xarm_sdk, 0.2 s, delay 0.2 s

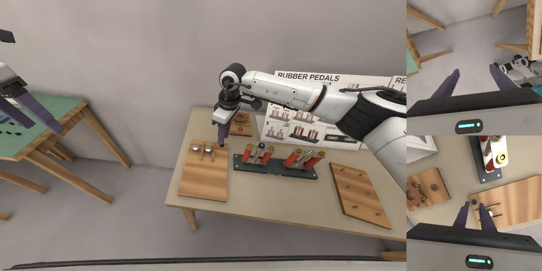R 519 -91 65, 0 -1 -100, -83 56 0, 30. L 434 453 229, 0 0 -100, -22 -98 0, 92. Base. Head -1 48. Camera 149 -1 497, 67 -1 -75, -2 -100 0
right.set_servo_cartesian([518.9, -91.1, 65.3, -179.9, -0.3, -123.9])
right.set_gripper_position(201)
left.set_servo_cartesian([433.6, 453.1, 228.7, -179.9, -0.2, -12.6])
left.set_gripper_position(610)
base.move(0.0, 0.0, 0.0)
head.move(-0.9, 48.2)

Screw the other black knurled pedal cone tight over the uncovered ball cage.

right.set_servo_cartesian([519.4, -91.1, 61.3, -180.1, 0.0, -123.7])
left.set_servo_cartesian([433.6, 453.0, 228.7, -179.9, -0.2, -12.6])
